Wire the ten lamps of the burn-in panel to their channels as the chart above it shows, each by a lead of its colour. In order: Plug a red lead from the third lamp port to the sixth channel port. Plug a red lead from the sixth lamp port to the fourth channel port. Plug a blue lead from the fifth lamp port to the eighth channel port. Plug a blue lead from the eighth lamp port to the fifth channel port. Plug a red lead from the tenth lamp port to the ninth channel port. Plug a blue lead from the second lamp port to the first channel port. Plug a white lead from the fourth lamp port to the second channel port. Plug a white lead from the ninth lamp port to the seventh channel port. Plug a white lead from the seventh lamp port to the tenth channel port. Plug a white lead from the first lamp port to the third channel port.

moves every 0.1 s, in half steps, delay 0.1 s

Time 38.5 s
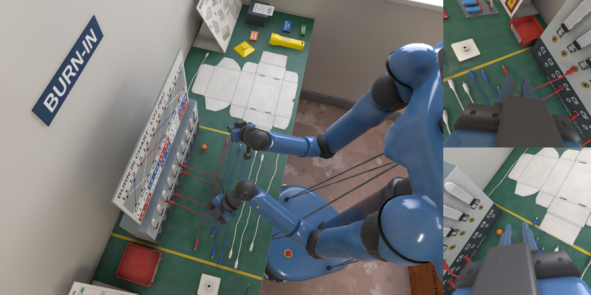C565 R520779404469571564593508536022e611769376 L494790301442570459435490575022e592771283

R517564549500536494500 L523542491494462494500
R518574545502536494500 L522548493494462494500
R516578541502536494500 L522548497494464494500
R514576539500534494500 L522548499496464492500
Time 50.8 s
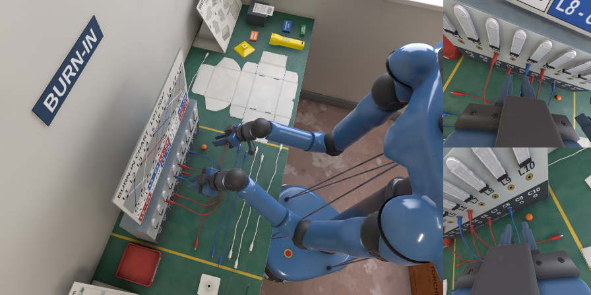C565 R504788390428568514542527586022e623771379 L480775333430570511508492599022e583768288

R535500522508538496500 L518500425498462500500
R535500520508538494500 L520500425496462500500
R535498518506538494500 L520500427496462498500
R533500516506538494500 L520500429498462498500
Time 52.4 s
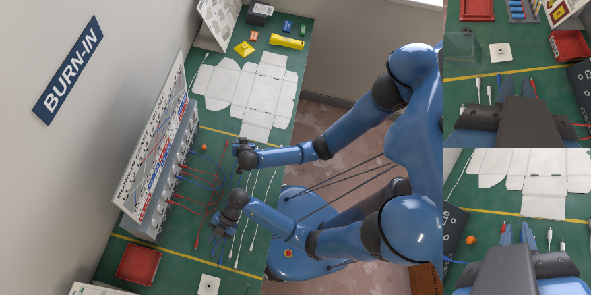C565 R530805397500571571600502499022e608768373 L501802281465571439413500549022e592771281

R504532496500514496500 L503552490500488500500
R502520498 L500528496500494500500
L502510500
hold
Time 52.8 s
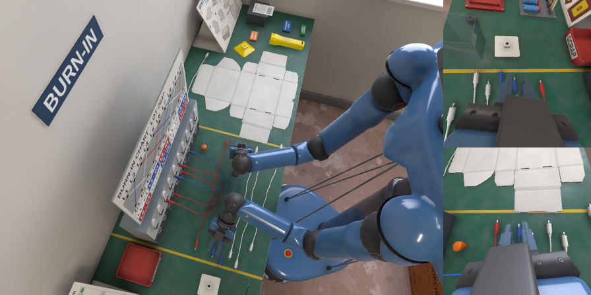C565 R531810396506570571600500492022e606767373 L501810279469571436410500544022e591771281

R500500500
hold
hold
R498502500 L498504500
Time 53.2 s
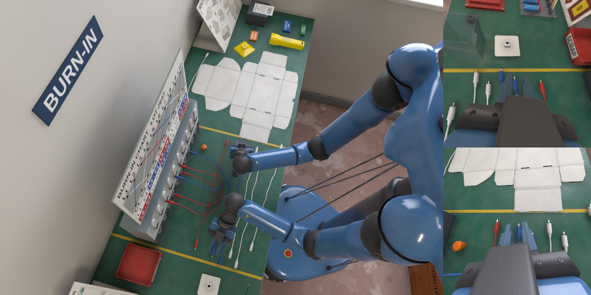C565 R531810396505570571600500493022e606767373 L501810279469571437410500544022e592771281

R498508500 L498508500
R498522500 L498520502500498500500
R498532500 L498532502
R498538500 L498536502500498498500
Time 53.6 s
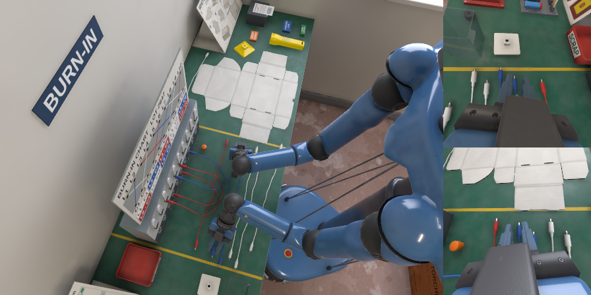C565 R530815396505570571600500493022e605767373 L501814280469571436410500543022e591770282

R500536500 L500536500
R500526500 L500526500
R500512500 L502514500
R500504500498500502500
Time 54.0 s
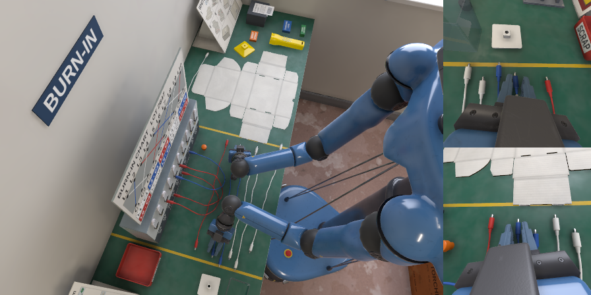C565 R530820396505570571600500493022e604767372 L501820280470571436410501543022e590770282

hold
hold
R502500500500500500478 L500500500500500500478
hold
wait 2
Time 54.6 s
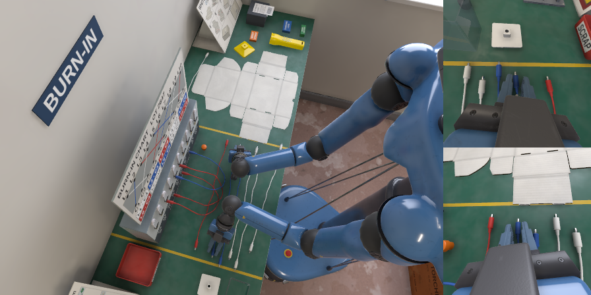C565 R530821396505571570600501492021e604767373 L501820280470571436410500543020e590770282

hold
hold
hold
hold
R498496500 L500496500
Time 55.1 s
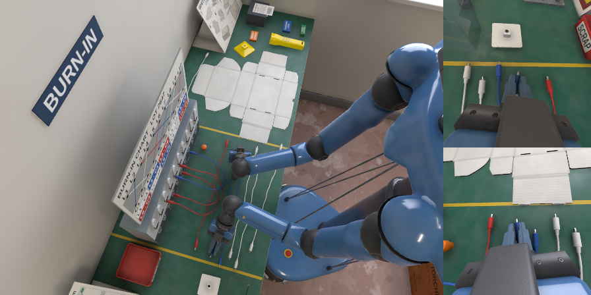C565 R530821396505571570600500492011e604767373 L501820280470571436410500543011e590770282

R498490498 L500490502
R496478498500498500500 L500478506500502502500
R494464496500492500500 L497466512502508502500
R486448497500482500500 L493454518502518504500
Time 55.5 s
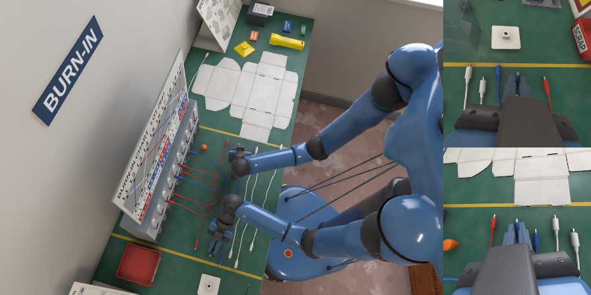C565 R529816396503571570600500495011e605767373 L500816281468571437411499545011e591770282

R478438501502474502500 L489450523502526506500
R474440505502468502500 L484454529504532506500
R472448504500466502500 L482462531506536506500
R468454502500464502500 L480468533506538506500
